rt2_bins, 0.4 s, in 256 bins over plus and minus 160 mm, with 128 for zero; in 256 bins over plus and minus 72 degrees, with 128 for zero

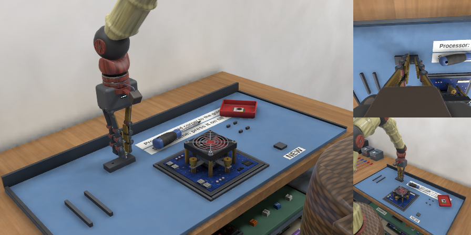R 613 307 55, 0 0 -100, 22 -98 0, 16. Camera -304 622 596, 80 -41 -43, -48 -88 -4

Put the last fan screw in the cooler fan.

0 129 128 124 128 128 128 255
